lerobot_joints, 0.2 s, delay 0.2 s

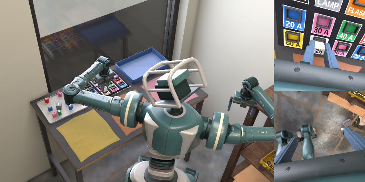R joints 94 79 -74 127 -77 105 -129, 327 -321 153, 0 0 -100, -1 -100 0, 110. L joints 88 93 -89 108 90 -89 69, 349 483 51, 1 0 -100, 81 -59 1, 22. Torso joints 249. Base. Camera -1021 -112 1493, 69 19 -70, 30 -95 3
{"right_j1.pos": 94.4, "right_j2.pos": 79.0, "right_j3.pos": -73.9, "right_j4.pos": 127.1, "right_j5.pos": -76.6, "right_j6.pos": 105.4, "right_j7.pos": -129.5, "right_grip.pos": 100, "left_j1.pos": 87.8, "left_j2.pos": 93.2, "left_j3.pos": -88.7, "left_j4.pos": 107.9, "left_j5.pos": 89.7, "left_j6.pos": -88.7, "left_j7.pos": 68.5, "left_grip.pos": 20, "t1.pos": 248.8, "forward.pos": 0.0, "left.pos": 0.0, "turn_left.pos": 0.0}

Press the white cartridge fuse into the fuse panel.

{"right_j1.pos": 94.4, "right_j2.pos": 78.8, "right_j3.pos": -73.9, "right_j4.pos": 127.0, "right_j5.pos": -76.6, "right_j6.pos": 105.4, "right_j7.pos": -129.3, "right_grip.pos": 100, "left_j1.pos": 87.1, "left_j2.pos": 93.2, "left_j3.pos": -89.3, "left_j4.pos": 108.0, "left_j5.pos": 89.4, "left_j6.pos": -87.5, "left_j7.pos": 68.6, "left_grip.pos": 0, "t1.pos": 249.1, "forward.pos": -0.1, "left.pos": -0.1, "turn_left.pos": 0.0}
